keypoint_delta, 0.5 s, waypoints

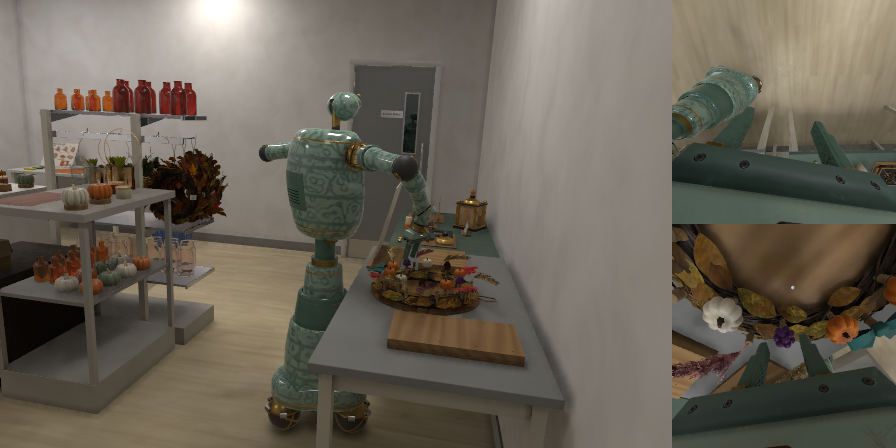R 332 561 1974, -18 97 18, -70 0 -71, 42. L -102 359 2756, 0 100 0, 45 0 89, 80. Base. Camera 683, 1 22 98, 100 -4 0

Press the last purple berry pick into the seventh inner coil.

R524385457547508497502507451 L499500500500501499500500500 B500500500
